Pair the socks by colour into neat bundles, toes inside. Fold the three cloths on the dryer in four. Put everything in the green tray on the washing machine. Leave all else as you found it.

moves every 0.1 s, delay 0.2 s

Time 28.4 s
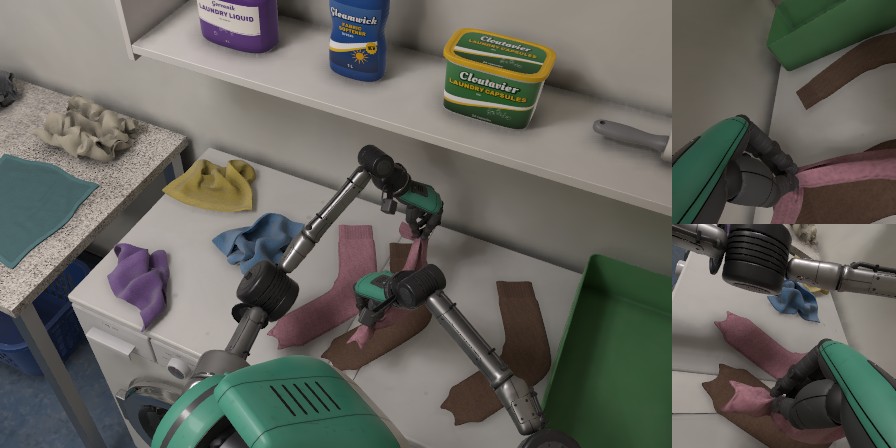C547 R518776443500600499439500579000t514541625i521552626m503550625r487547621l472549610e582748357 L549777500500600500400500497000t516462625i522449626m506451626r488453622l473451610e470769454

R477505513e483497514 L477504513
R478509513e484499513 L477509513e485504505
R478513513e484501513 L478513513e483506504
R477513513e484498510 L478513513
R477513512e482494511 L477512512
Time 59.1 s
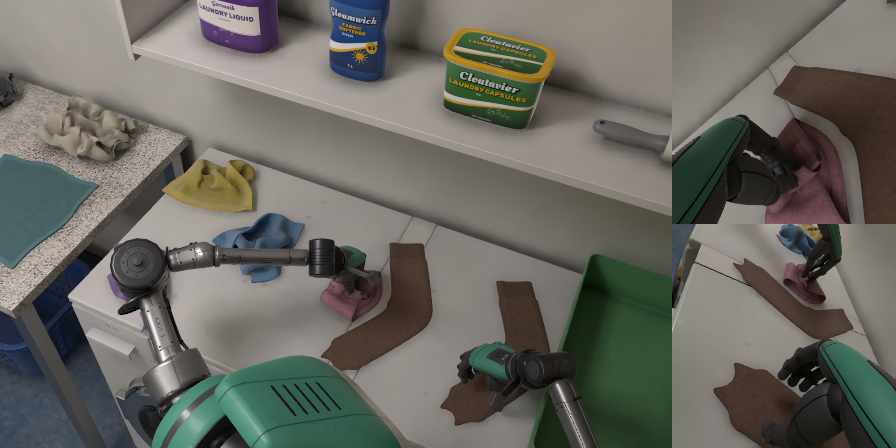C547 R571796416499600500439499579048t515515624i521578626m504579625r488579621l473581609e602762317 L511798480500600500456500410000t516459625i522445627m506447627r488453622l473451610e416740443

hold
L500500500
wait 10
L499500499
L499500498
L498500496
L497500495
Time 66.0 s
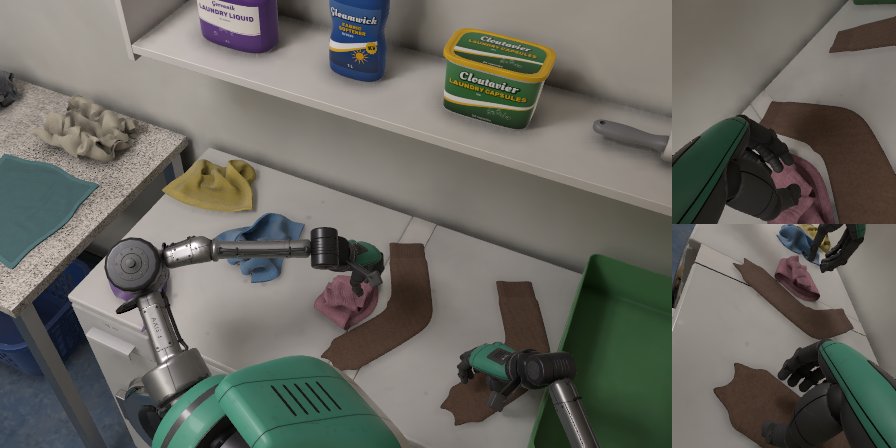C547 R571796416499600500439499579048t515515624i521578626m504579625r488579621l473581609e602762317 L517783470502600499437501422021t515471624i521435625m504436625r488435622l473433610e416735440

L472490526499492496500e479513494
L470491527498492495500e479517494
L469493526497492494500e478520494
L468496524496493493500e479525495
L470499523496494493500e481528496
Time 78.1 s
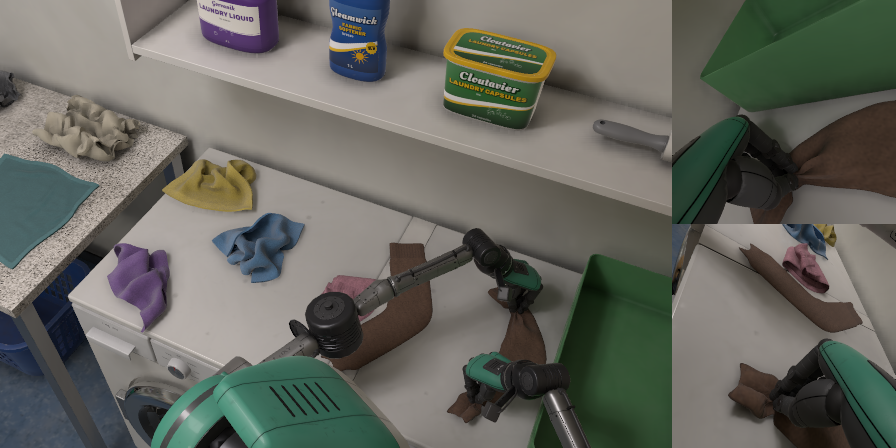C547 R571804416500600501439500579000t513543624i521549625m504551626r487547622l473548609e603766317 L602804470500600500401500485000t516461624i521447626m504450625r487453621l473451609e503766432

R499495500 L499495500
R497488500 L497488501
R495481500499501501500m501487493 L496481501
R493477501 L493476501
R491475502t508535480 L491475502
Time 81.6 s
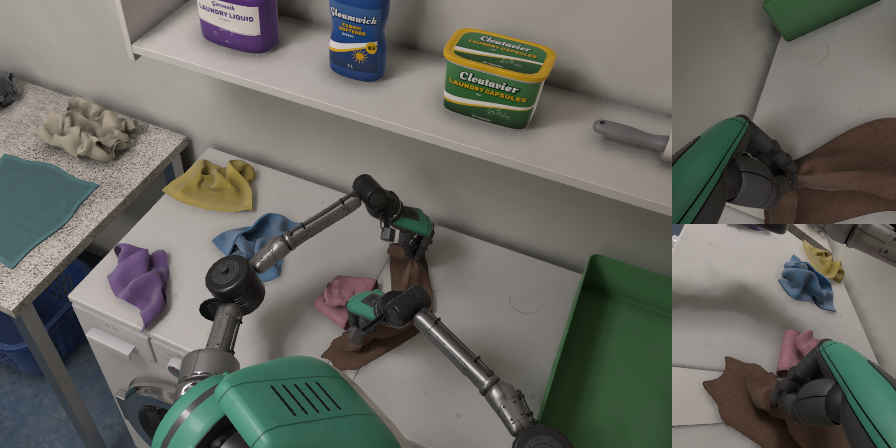C547 R516797446500600499439501580000t511548623i521546624m501553626r487547622l473548609e581753360 L547796501500600500401500485000t516460624i521446627m504450625r487453621l473451609e454769457

hold
hold
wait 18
R500501499500498500500 L500500499501501500500
R500502499500495500500 L500501499501502500500
R500503499500493500500 L499503499500504500500
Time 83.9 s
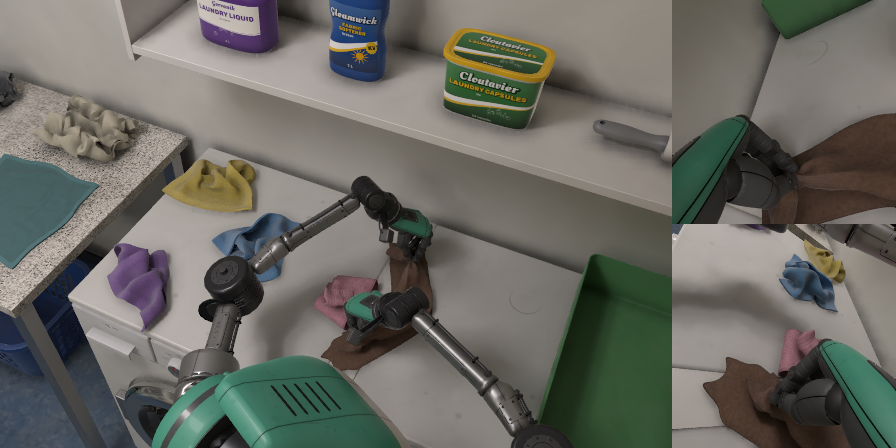C547 R515797446500600499439500580000t511548623i521546624m501553626r487547622l473548609e581753360 L547798501500600499401500485000t516460624i521446627m504450625r487453621l473451609e454770458

R499504498500491500500 L499504499500505500500
R499505498500489500500 L499504498500507500500
R498505497500487500500e499508503 L499504498500508500500
R498505497501486500500 L499505498500508500500
R499505497501486500500 L499505498500508499500
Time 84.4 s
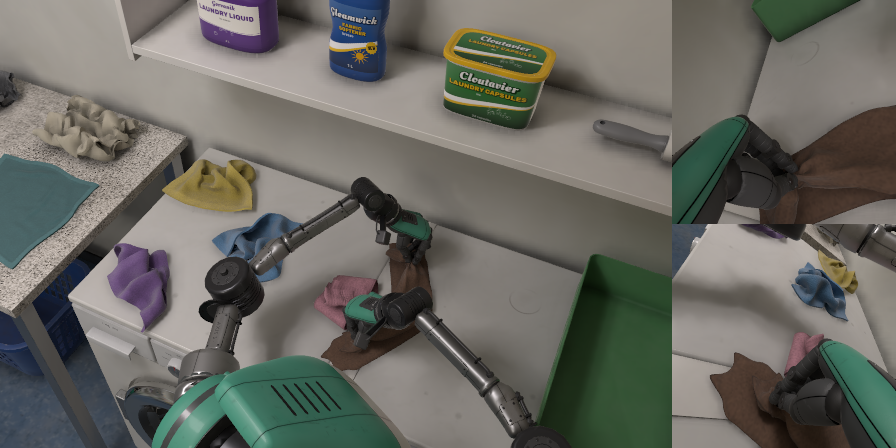C547 R515799446500600499428500569000t511548623i521546624m501553626r487547622l473548609e581758362 L547799500500600500400500494000t516460624i521446627m504450625r487453621l473451609e454771457

R499506497500487500500 L499506498500508500500
R499506498500487500500 L499505498500508500500
R498505498500488500500 L499505498501507500500
R499505498500489500500 L498504498501506500500
R499503498500492500500 L498503499500505500500
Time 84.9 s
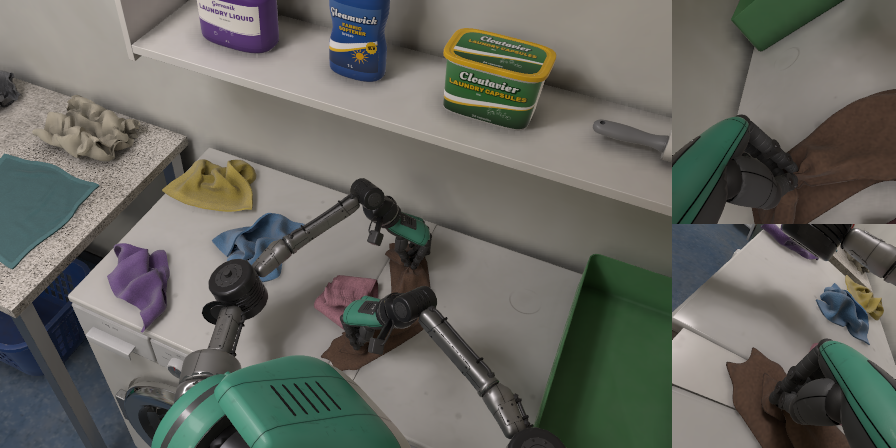C547 R514802445500600500415500552000t512548623i521546624m501553626r487547622l473548609e580762363 L546802499500600500400500506000t516460624i521446627m504450625r487453621l473451609e456772457

R500503498500494500500 L499502499500504500500
L500502500500502500500
hold
L500500500
hold
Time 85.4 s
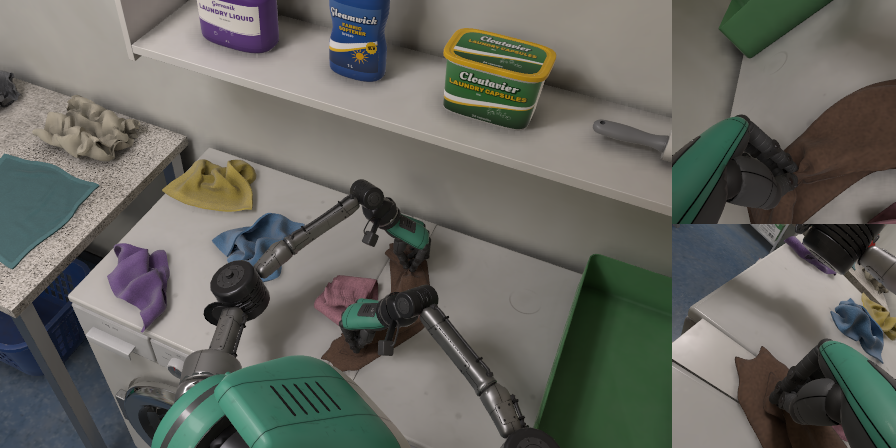C547 R514803444499600501409499541000t512548623i521546624m501553626r488547622l473548609e579765365 L546803499500600501401500514000t516460624i521446627m504450625r487453621l473451609e456773457

hold
Rt508529484i498486493m504490495r500503500l499503500 Lt504468483i498521490m501506496r500497501l499497501
Rt505507496i500505501m503501498r500508500l496512502 Lt501489494i499504497m500493499r500492500l497489502
Rt503481502i502522502m501517500r499524501l498525501 Lt499514500i500485499m500479501r498473502l498478501
Rt503472502i501526501m501519500r499527500l501525499 Lt499525501i500479499m500476501r499471501l500477500
Rt504469502i500523500m502517499r501521499l503517498 Lt499527502i500478499m500482501r501481499l502485499
Rt501474499i498519498m502515499r501513499 Lt500514500i500489499l502492499
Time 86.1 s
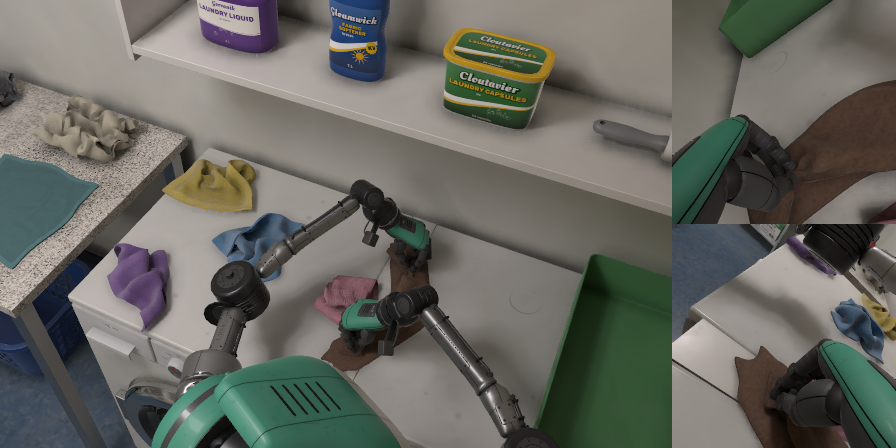C547 R514803444499600500409499541000t512547622i522553625m503559625r487557622l470561611e579765365 L546804499500600501401500514002t516459622i521443626m504441624r487442622l470440611e456773457

Rt500491500i497513498m502511499r501508499 Lt500503500i500497500r501499499l501495499
Rt499499500i498509498l500501500
Rt499504500i499503499
Ri500499500m500501500r500500501 Li500501500
Ri500497501m500499500r500497501
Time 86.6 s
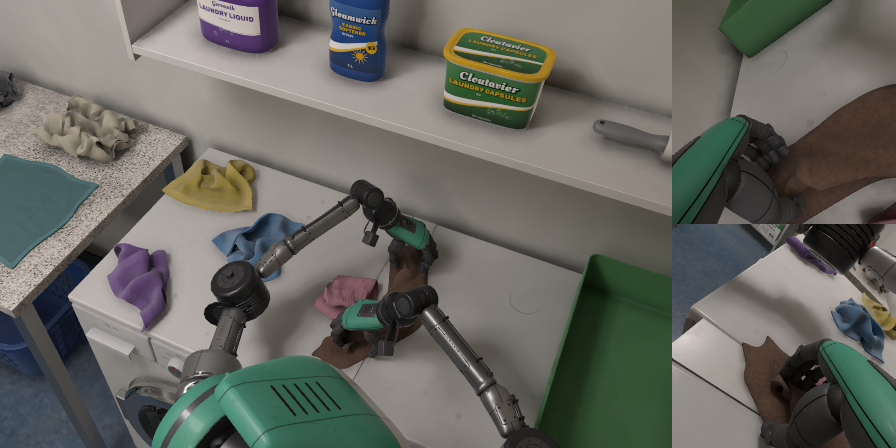C547 R514803444499600500409499541052t516515624i520583624m505581624r488581621l472578609e579765365 L546804499500600501401500514044t515483624i521423625m504424625r488423622l472422609e456773457

Ri500496501m499497500r499496501
Ri500496501r499496500
Ri501496501m499497501r500497500
Ri501496501m500497501r500498500
Ri501496501m500497501
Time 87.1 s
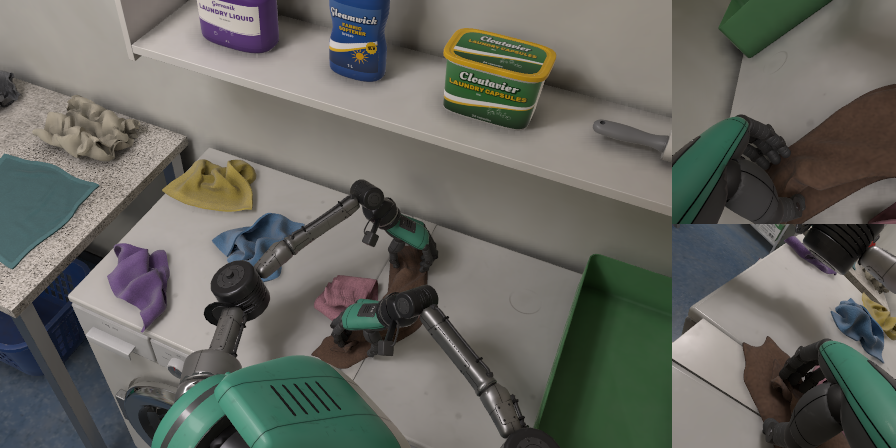C547 R514803444499600500409499541047t515517624i520580625m504579624r487577621l472578609e579765365 L546804499500600501401500514044t515483624i521424625m504424625r488423622l472421609e456773457

hold
Ri500498500m500498500
hold
hold
Rr500501501
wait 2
R499499500500502499500r501501500 L500498500500498500500
R499497499500505499500i500501499 L500497500500496500500
R499495499500508500500 L499494501500494500500
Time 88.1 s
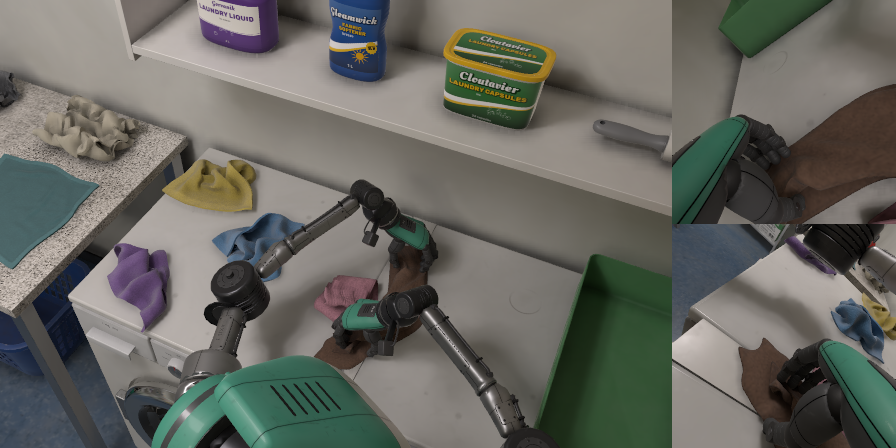C547 R514803444499600500409499541043t515517624i521575626m504576625r487576622l472578609e579765365 L546804499500600501401500514044t515483624i521424625m504424625r488423622l472421609e456773457

R499493498500510500500i500501500r500501499 L499493501500492500500
R499491498500512500500r500500499e504485494 L499491501500489500500
R498490498500514500500m500501500 L499490501500488500500
R498490498500516500500r499500500 L499489502499487500500
R498490498500516500500 L499489502499487500500
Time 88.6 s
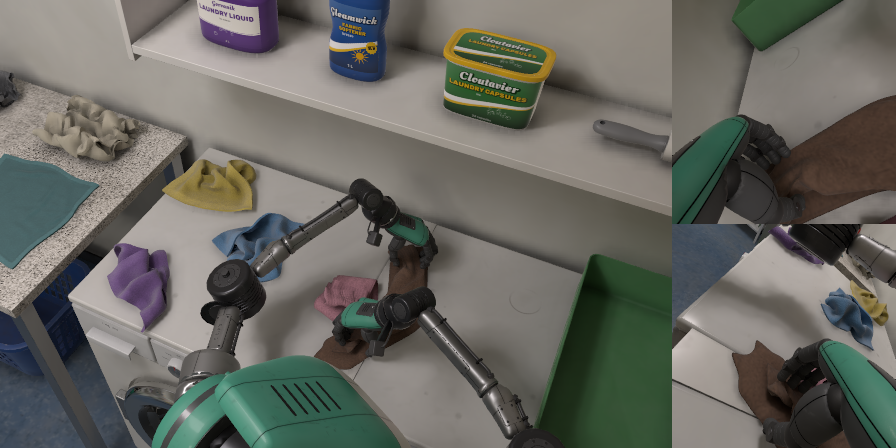C547 R513801443500600500415500553043t515517624i521576625m504575625r488577621l472578609e580761363 L546801499500600501400500502044t515483624i521424625m504424625r488423622l472421609e454772457

R499490498500515500500 L499490502500487500500
R499490498500515500500 L499490501500488500500
R498490498500514500500 L499491501500489500500
R498491498500512500500 L499492501500490500500e495493500
R499494498500509500500e499488496 L499494501500492500500
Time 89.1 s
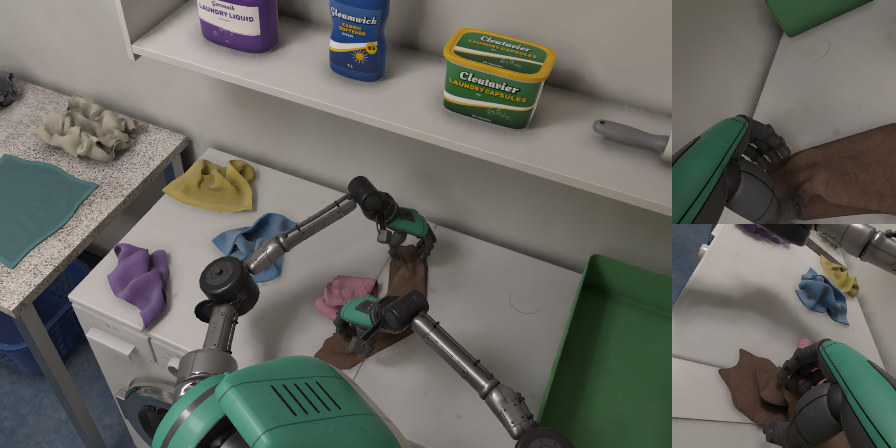C547 R513796443500600500433500574043t515517624i521576625m504576625r487577621l472578609e582754359 L545796501500600500402500480044t515483624i521424625m504424625r488423622l472421609e451770458

R499496499500506500500e498489497 L499496501500494500500
R500497499500503500500e498493499 L500497500
hold
R500501499
hold
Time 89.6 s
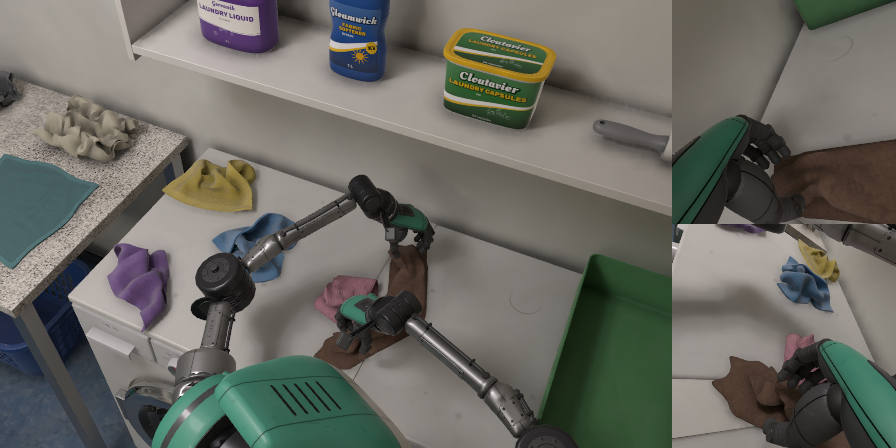C547 R512793442500600500444500583043t515517624i521576625m504576625r487577621l472578609e581748358 L545793501500600500405500468044t515483624i521424625m504424625r488423622l472421609e450768458

hold
R499500500500502500500t500501500i500499500m500499500r500496500l500496500 L498499501500499500500t500495500i500505500m500505500r500505500l500504500
R499500501500505500500t501510499i500495499m500497499 L496499502500497500500
R498500501500508500500t500502500i500498500m500498500r500499500l500498500 L493499504500495500500t500495500i500505500m500505500r500505500l500504500
R498499501500511500500t500506500i500497500m500498500r500499500l500499500 L490498506500494500500t500495499m500501500l500503500
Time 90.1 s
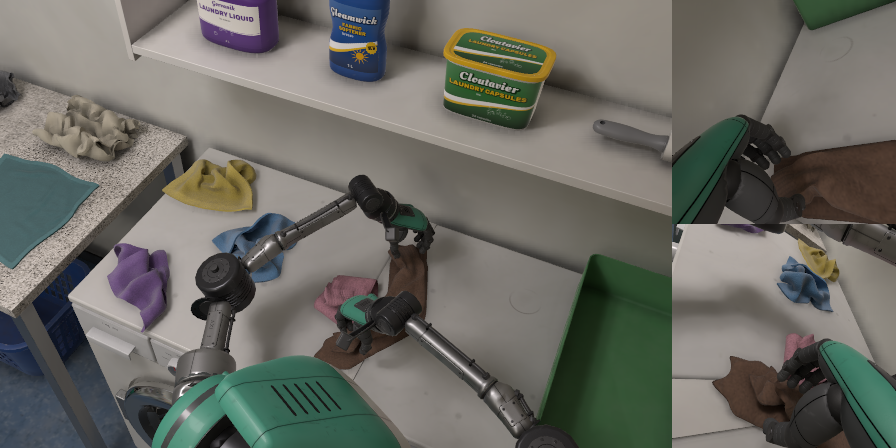C547 R512794442500600500446500584042t515518624i521576625m504576625r487575621l472576609e581747358 L545793501500600500406500467039t515480624i521427625m504426625r488426622l472423609e449768458

R498499502500513500500t501518496i500490499m500494499 L488497507500493500500t501484496i500508498m500504499
R498500502500515500500t500502500i500499500m500499500 L487496507500492500500t500498500i500502500m500501500
R497501502500516500500t499494501m500500501 L487497508500491500500t501492498i500505499m500504499
R497500502500516500500t499489502 L487497508500491500500t499508502i500496501m500499501
R497500503500516500500e488485502 L486497508500491500500
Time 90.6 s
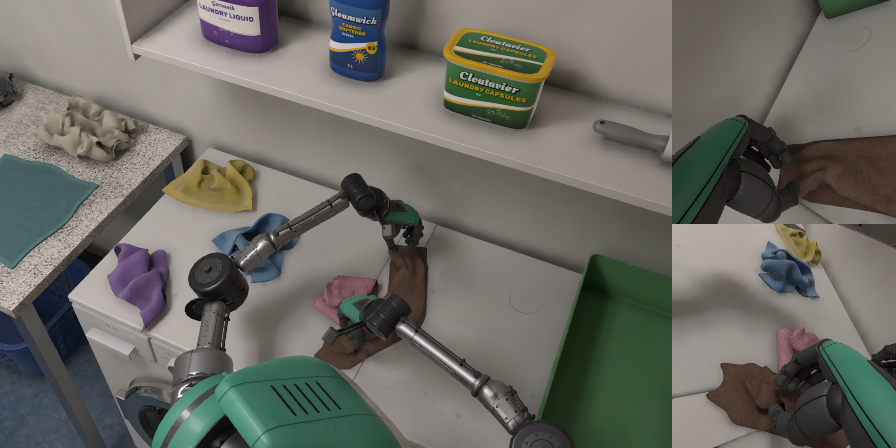C547 R512794443500600499462501593021t516533622i521567625m504571624r487573621l472575609e579743358 L540792504500600500410500457021t516469622i521434624m504431625r488429622l472427609e446768458

R498500502500516500500 L486496508500492500500
R498500502500516500500 L486496508500492500500
R498500502500516500500 L487497508500491500500
R498500503500516500500 L487497508500491500500
R497501502500516500500 L487497508500491500500
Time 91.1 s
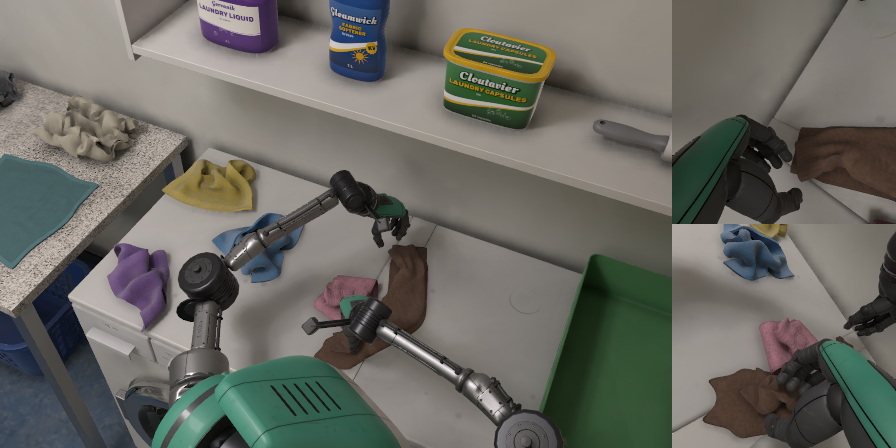C547 R510794444500600499492501600035t515522624i521572625m504572626r487573621l472575609e572736359 L532791509500600500418500443031t515476624i521430625m504430626r488429622l472427609e440767457

R497501502500516500500 L486496509500491500500
R497500502500516500500e483490505 L487497508500491500500
R497500502500516500500 L487497508500491500500
R498500502500516499500e487499508 L486497508500491500500
R498501502500516499500e491507511 L486496508500492500500
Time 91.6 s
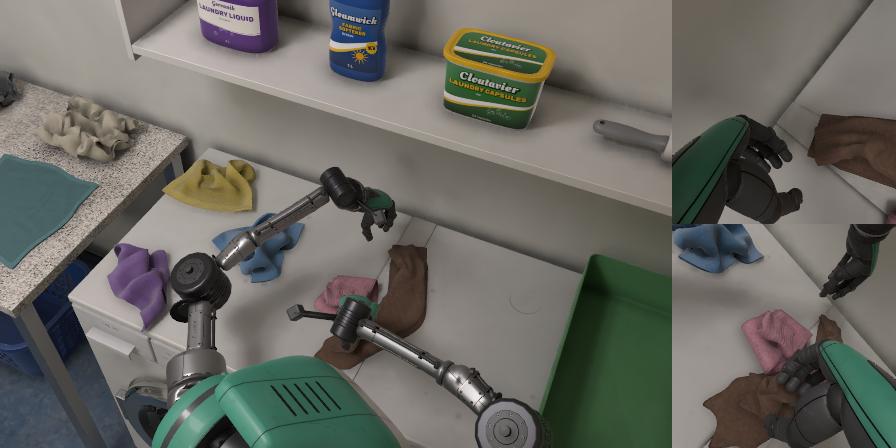C547 R509795446499600499521501598035t515522624i521572625m504572626r487573621l472575609e564732362 L526789513500600500428500430031t515476624i521430625m504430626r488429622l472427609e437767457

R498501502500516500500e493511512 L487497508500492500500
R498501502500516500500e491512513 L487497508499491501500
R498501502500515500500e492514513 L487497508499491501500
R497501502500514500500e492515513 L488497508500492500500
R498500502500512500500e493513511 L489497507501493500500
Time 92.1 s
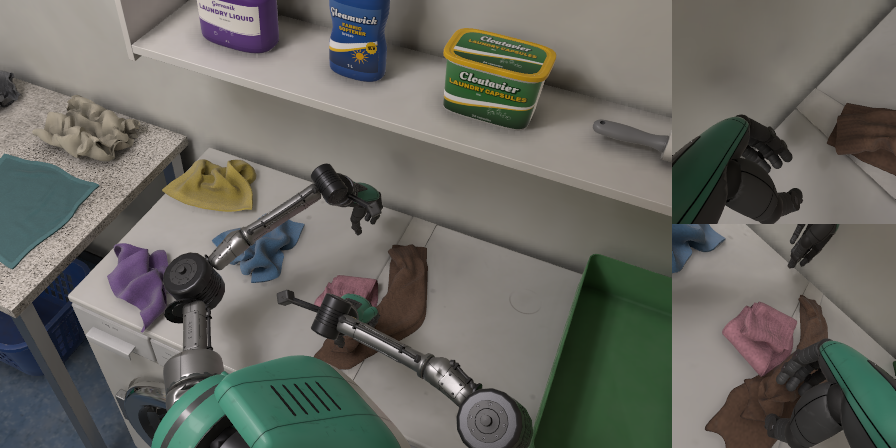C547 R509795447500600500545501589035t515522624i521572625m504572626r487573621l472575609e561735367 L520788517500600500438500421031t515476624i521430625m504430626r488429622l472427609e435766456

R498500501500510500500e495511508 L492498504500495500500
R499500501500507500500 L494498502500496500500
L497500501
hold
hold
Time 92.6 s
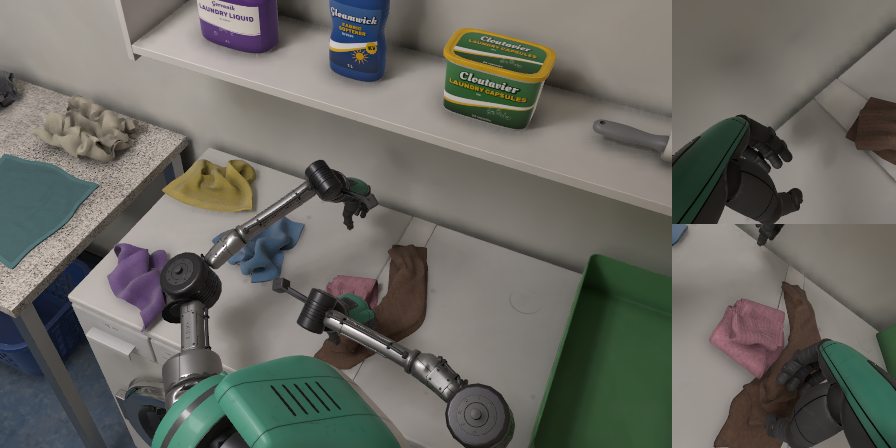C547 R507795448500600500561501579035t515522624i521572625m504572626r487573621l472575609e557741372 L515787520500600500448500415031t515476624i521430625m504430626r488429622l472427609e433766456

hold
R498500498t500498500i500502500m500502499r500502500l500502500
R495501497
R492502495t500498500 L500499500
R490504494501500499500
R491506494
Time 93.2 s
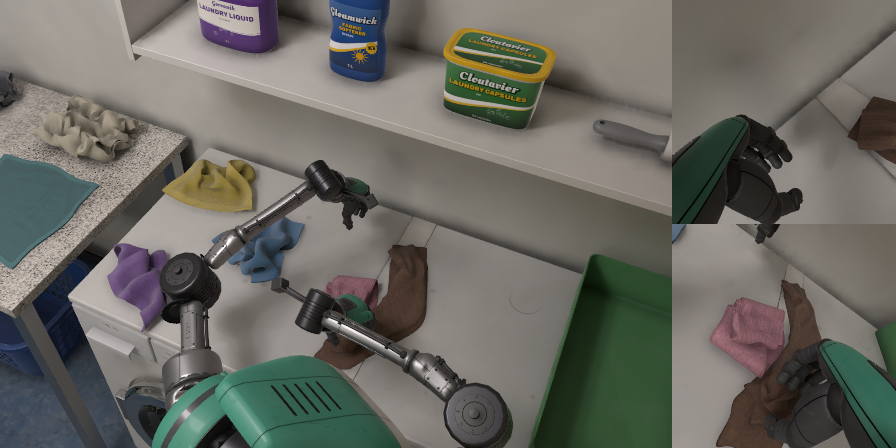C547 R506796447500600500562501579038t515521624i521574625m504574625r487575621l472576609e557741372 L515787520500600500448500414031t515476624i521430625m504430626r488429622l472427609e433766456

R493508494
R496510496
R498511498
R499509499e501509504
R500506499e504511503
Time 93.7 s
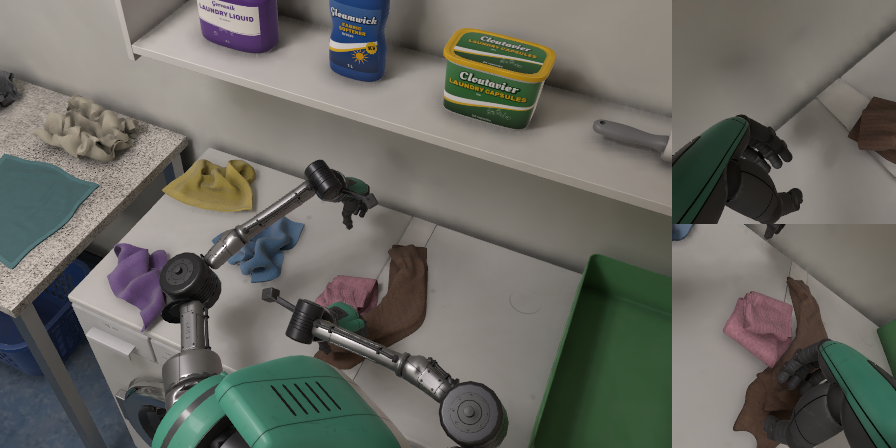C547 R503800445501600500562499579039t515520624i521574625m504574625r487575621l472576609e556742373 L515787520500600500448500415031t515476624i521430625m504430626r488429622l472427609e433766456

R500503499 Le498497499
hold
hold
hold
hold
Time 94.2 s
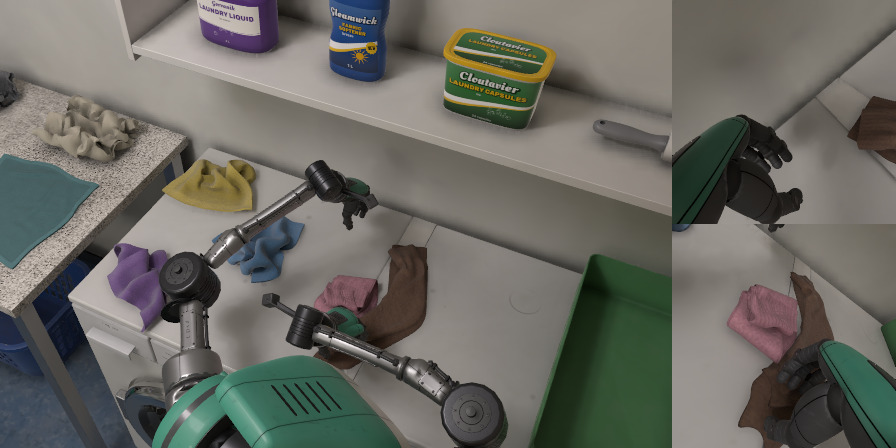C547 R503802444500600500562499579039t515520624i521574625m504574625r487575621l472576609e556745374 L515787520500600500448500415031t515476624i521430625m504430626r488429622l472427609e433765456

hold
R500502500
R500505500
R500507500
R500507500
R499505499m500500501
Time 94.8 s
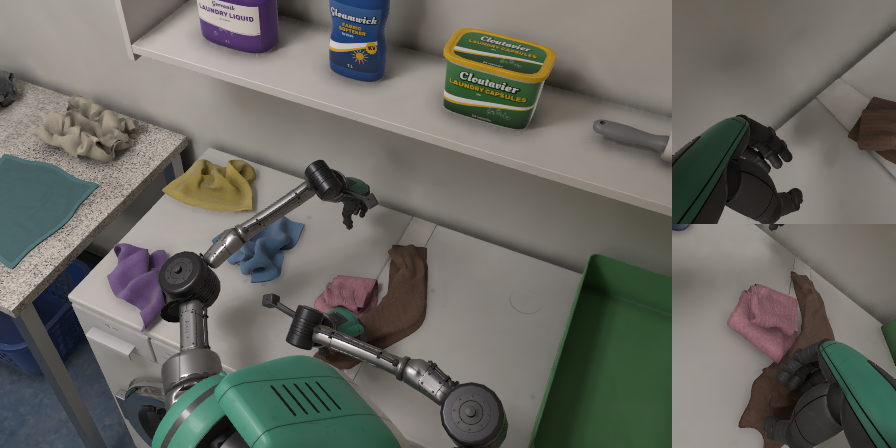C547 R503803444500600500562499579039t515520624i521574625m504574625r487575621l472576609e556745374 L515787520500600500448500415031t515476624i521430625m504430626r488429622l472427609e433765456

R499502499
hold
Ri500501501
Rm500501501r501500501
hold
hold
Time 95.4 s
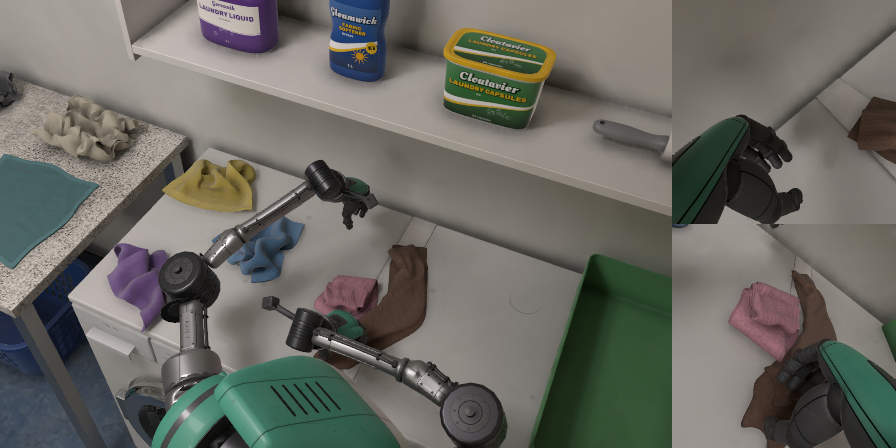C547 R503804444501600501562499579039t515520624i521574626m504574625r488575622l472576609e556746374 L515787520500600500448500415031t515476624i521430625m504430626r488429622l472427609e433765456

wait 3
R500502500t500504500i500494500m500495500r499494499l500495500
R501502502
R502502502t500504500i500493499m500495500r500494500l500495500
R502502502t500504500i500493499m500495500r500495500l500495500
R502502502i500494500m500496500r500495500l500495500
R502502502t500503500m500496500r500495500l500495500
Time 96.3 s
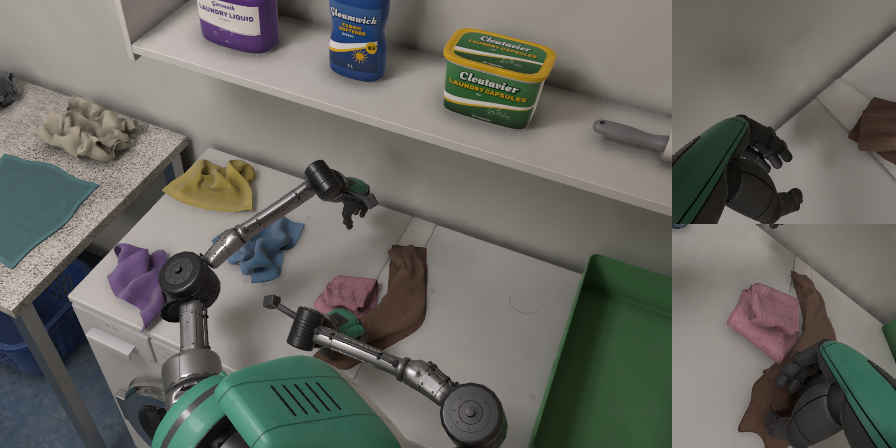C547 R504804445501600501562499579029t515524624i521568625m504568625r487568622l472571609e556746374 L515787520500600500448500415031t515476624i521430625m504430626r488429622l472427609e433765456

R502502502t500504500i500495500m500496500r500495500l501495500
R502502502t500504500i500494500m500497501r500495500l501494500
R502502502t500504500i500495500m500497501r500495500l500495500
R502503502t500504500i500494500m500496501r500495500l500495500
R502503502t500504500i500494499m500496500r500495500l500495500
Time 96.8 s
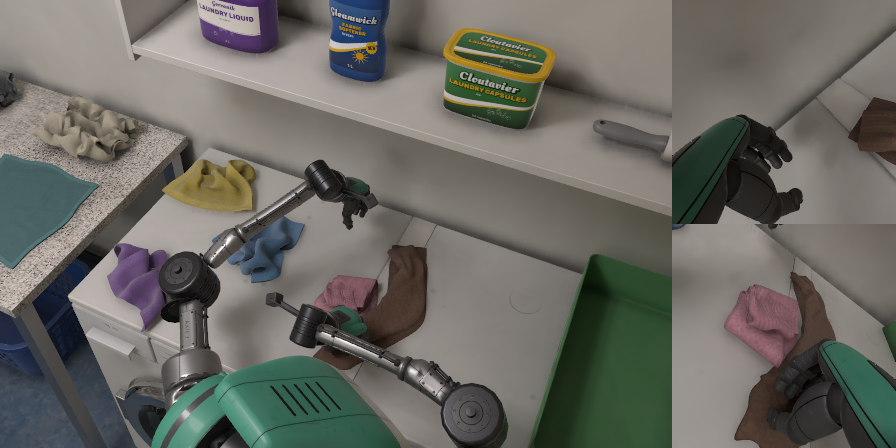C547 R505804447501600501562499579015t515530624i521559626m504561625r487560622l473561609e557746374 L515787520500600500448500415031t515476624i521430625m504430626r488429622l472427609e433765456

R502502502t500504500i500494499m500496500r500495500l500495500
R502502502t500505500i500494499m500496500r500495500l500495500
R502502502t500505500i500495500m500496501r500495500l500495500
R501503501t500505500i500496500m500496501r500495500l500494500
Rt500506500i500495499m500496501r500495500
